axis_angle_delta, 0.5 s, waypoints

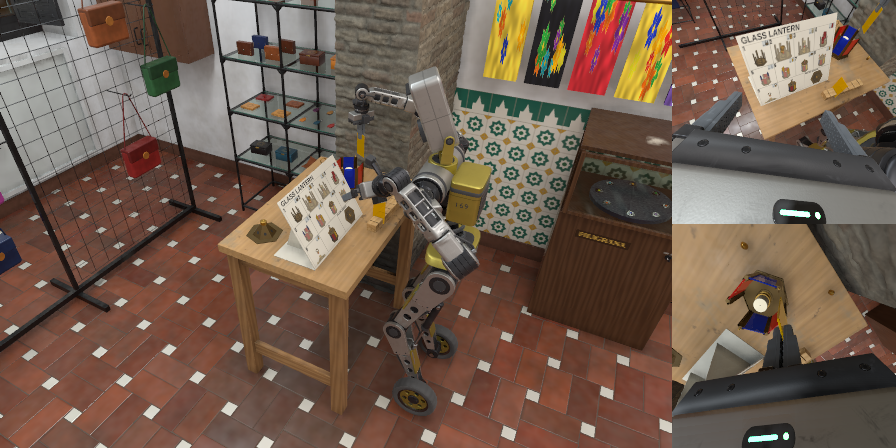R 507 -334 253, 0 0 -100, -53 -85 0, 2. L 205 335 406, 66 -41 -63, -58 -81 -9, 110. Base. Camera -295 1506 1223, 36 -72 -59, -89 -45 -1

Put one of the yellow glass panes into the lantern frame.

right position: 0.4 -0.3 -1.1; rotation: -0.39 -0.59 -0.71 0.7; gripper: 0.0
left position: 0.0 0.0 0.0
base: 0.0 0.0 0.0
